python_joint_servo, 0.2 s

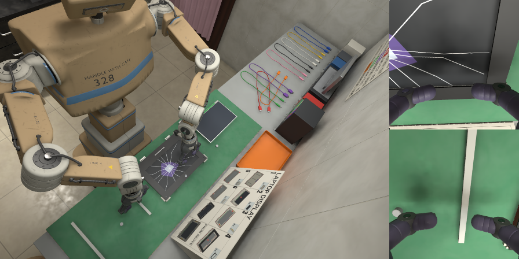R joints 96 24 -116 84 -65 2 61, 454 -235 47, 9 0 -100, -1 100 0, 36, tips 0 -27 130, 0 26 131. L joints 90 -3 -108 68 -68 -10 72, 480 65 45, 27 0 -96, 0 100 0, 38, tips 0 27 130, 0 -28 131. Torso joints 551. Base. Camera 608 -354 1012, -19 48 -85, 73 65 21
right.servo_j([1.674, 0.411, -2.020, 1.474, -1.128, 0.041, 1.061])
right.gripper.move(0.036)
right.move_thumb(0.000, -0.027, 0.130)
right.move_index(0.000, 0.026, 0.131)
left.servo_j([1.564, -0.052, -1.893, 1.190, -1.179, -0.168, 1.259])
left.gripper.move(0.038)
left.move_thumb(0.000, 0.027, 0.130)
left.move_index(0.000, -0.028, 0.131)
torso.move(0.551)
base.move(0.000, 0.000, 0.000)

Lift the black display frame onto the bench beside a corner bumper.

right.servo_j([1.649, 0.285, -1.977, 1.422, -1.175, 0.076, 1.139])
right.move_thumb(0.000, -0.027, 0.131)
right.move_index(0.000, 0.027, 0.131)
left.servo_j([1.569, 0.030, -1.860, 1.232, -1.248, -0.046, 1.225])
left.gripper.move(0.037)
left.move_index(0.000, -0.027, 0.131)
